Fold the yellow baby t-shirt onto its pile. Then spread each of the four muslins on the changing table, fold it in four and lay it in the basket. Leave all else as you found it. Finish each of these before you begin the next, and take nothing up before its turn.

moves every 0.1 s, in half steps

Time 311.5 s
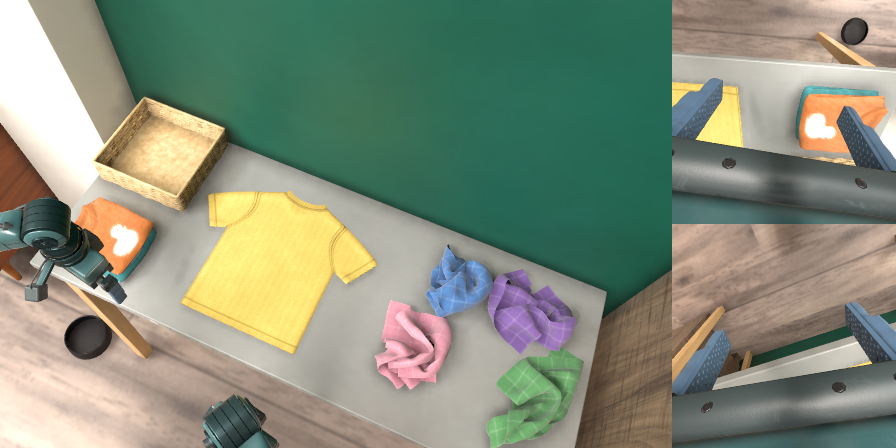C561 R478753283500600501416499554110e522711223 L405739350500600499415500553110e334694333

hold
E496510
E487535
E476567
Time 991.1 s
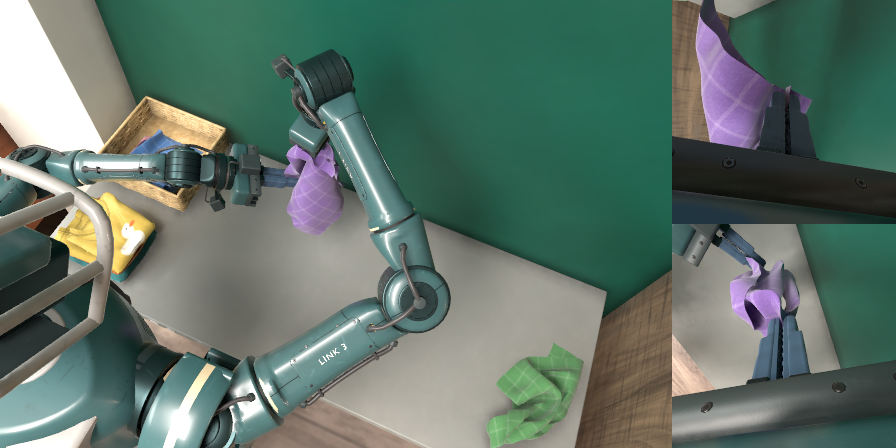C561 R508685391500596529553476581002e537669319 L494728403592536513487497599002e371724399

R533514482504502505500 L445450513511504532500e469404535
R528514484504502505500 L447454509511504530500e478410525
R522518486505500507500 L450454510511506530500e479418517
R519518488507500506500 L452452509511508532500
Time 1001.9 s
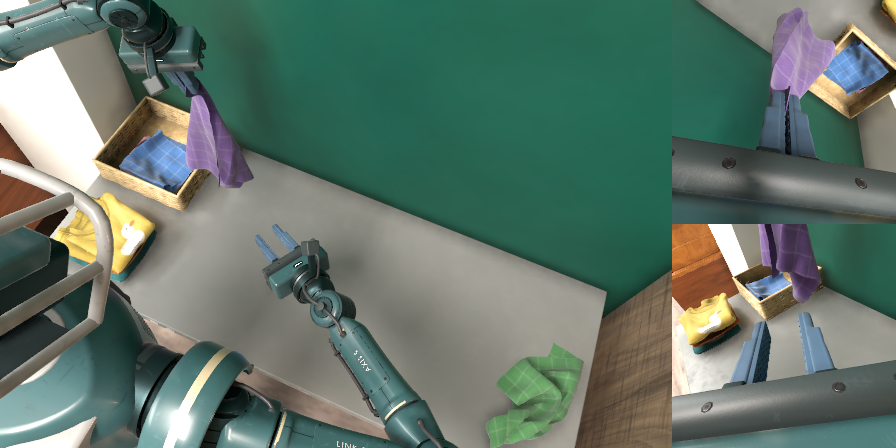C561 R482732375443524579581500559029e547703266 L452677412519596519402518504002e373653394

L499500503492466492500
L499500503492466492500
L500498500493468494500
L500498500495468493500
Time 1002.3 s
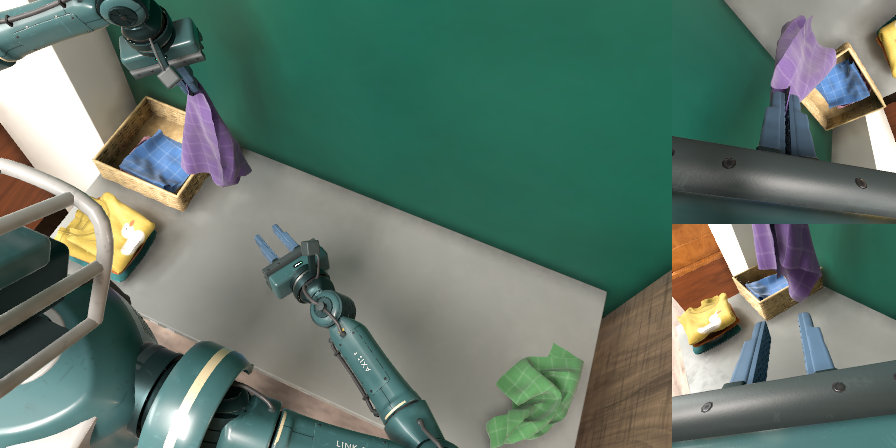C561 R482732375443524579581500559029e547703266 L452677412519597518405523478002e373653394

L501500502495468493500
L499500503493468494500
L499498503493470494500e498492494
L500500500497480497500
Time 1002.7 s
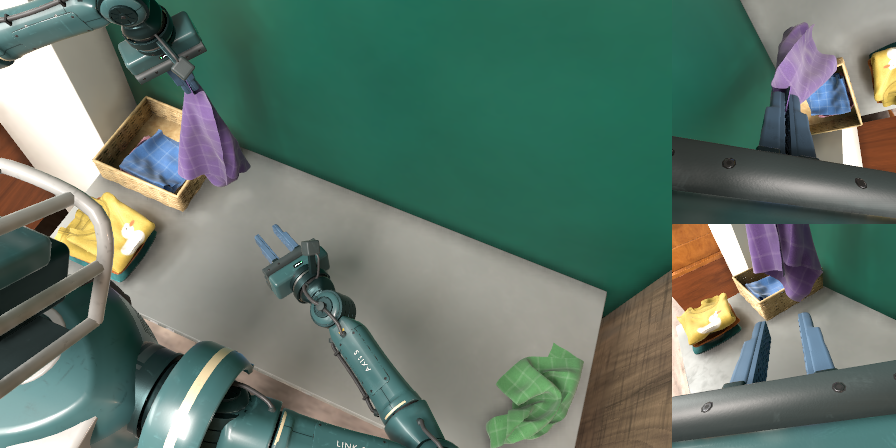C561 R482733375443524579581500559029e547703266 L451677413519596518414525456002e373652394

hold
L500500500
hold
hold
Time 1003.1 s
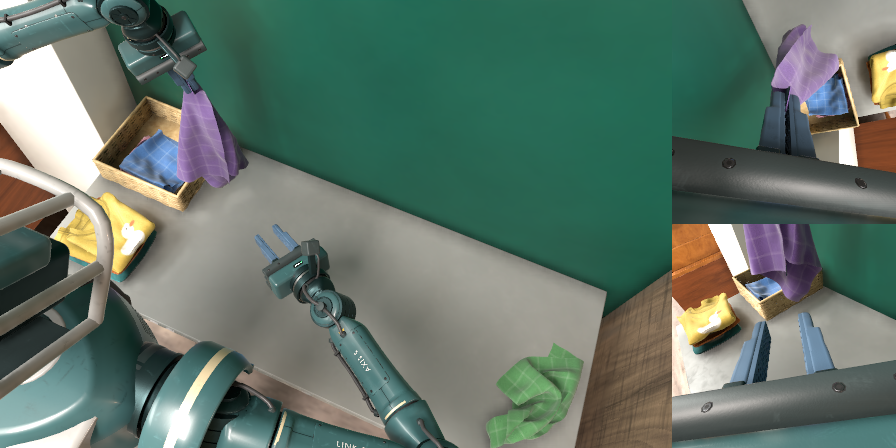C561 R482732375443524579581500559029e547703266 L451677413518597519414525455002e373651393

hold
hold
hold
hold
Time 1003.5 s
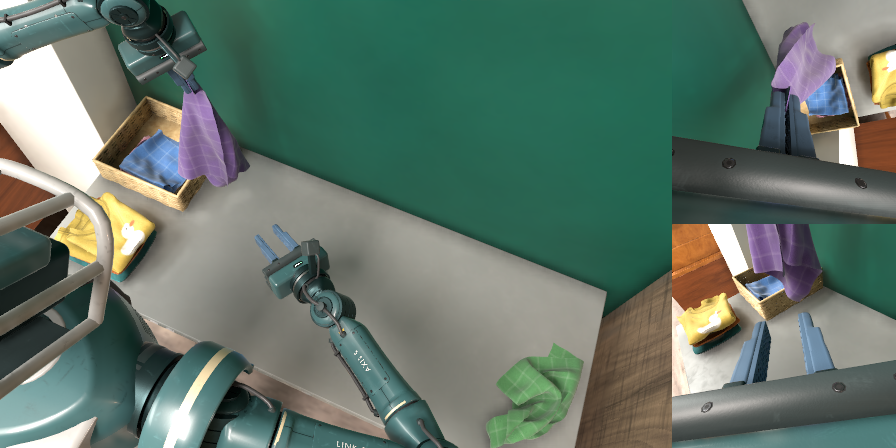C561 R482732375443524579581500559029e547703266 L451677413518597519414525455002e373651393

hold
hold
hold
hold
hold
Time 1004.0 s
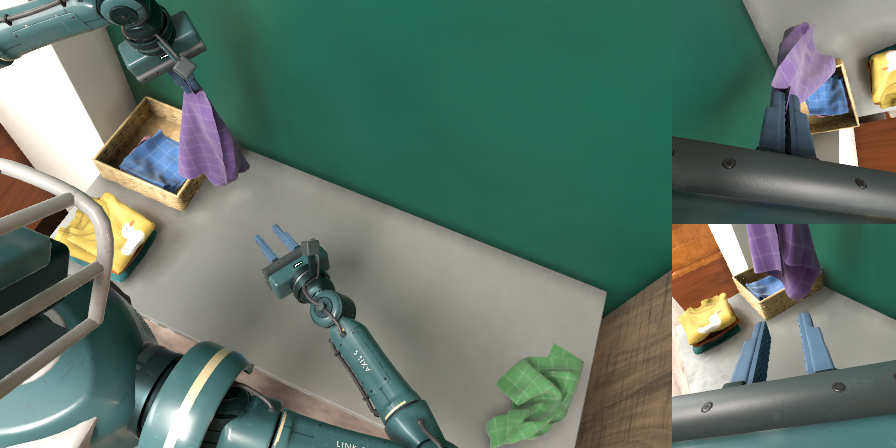C561 R482733375443524579581500559029e547703266 L451677413518597519414525455002e373651393

hold
hold
hold
hold
hold
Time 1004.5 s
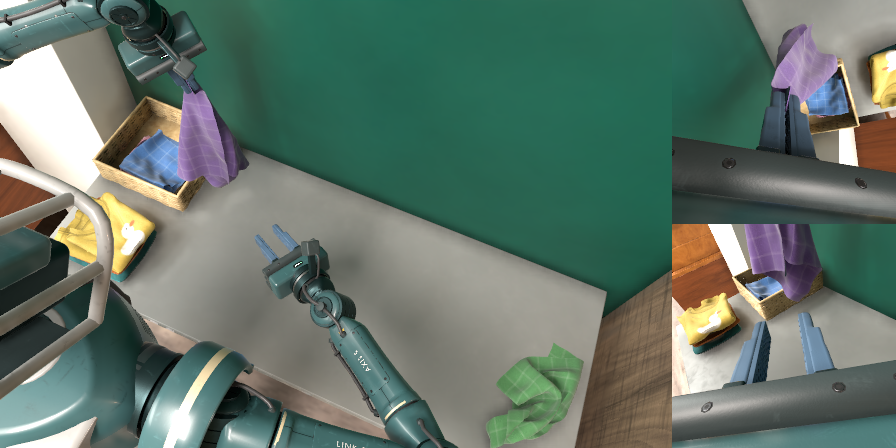C561 R482733375443524579581500559029e547703266 L451677413518597519414525455002e373651393

R494502507
R488502514500502500500
R485500517501502502500
R485500517e508478535
